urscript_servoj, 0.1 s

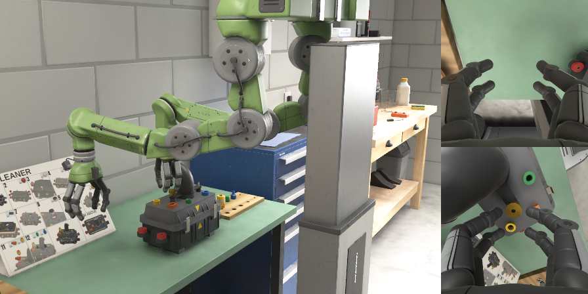R joints -36 -10 69 47 130 134 16, 437 62 988, 0 0 -100, -86 50 0, 33, tips 18 -25 147, 18 25 147, -18 24 147, -18 -24 146. L joints 19 -10 72 39 135 127 -154, 502 340 972, 0 -1 -100, 0 -100 1, 63, tips 19 39 147, 18 -40 147, -18 -40 146, -18 39 147. Torso joints 825. Base. Camera -584 1255 1480, 55 -80 -23, -82 -57 1
servoj([-0.6292, -0.1699, 1.2057, 0.8148, 2.2736, 2.3394, 0.2872]) # right
rq_move(188) # right
set_thumb([0.018, -0.025, 0.147]) # right
set_index([0.018, 0.025, 0.147]) # right
set_middle([-0.018, 0.024, 0.147]) # right
set_ring([-0.018, -0.024, 0.146]) # right
servoj([0.3295, -0.1678, 1.2595, 0.6783, 2.3622, 2.2176, -2.6895]) # left
rq_move(128) # left
set_thumb([0.019, 0.039, 0.147]) # left
set_index([0.018, -0.040, 0.147]) # left
set_middle([-0.018, -0.040, 0.146]) # left
set_ring([-0.018, 0.039, 0.147]) # left
set_torso([0.825])
set_base([0.000, 0.000, 0.0000])

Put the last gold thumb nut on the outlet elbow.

servoj([-0.6536, -0.3420, 1.3694, 0.8914, 2.1795, 2.4695, 0.2702]) # right
rq_move(187) # right
servoj([0.3291, -0.1735, 1.2640, 0.6817, 2.3610, 2.2192, -2.6902]) # left
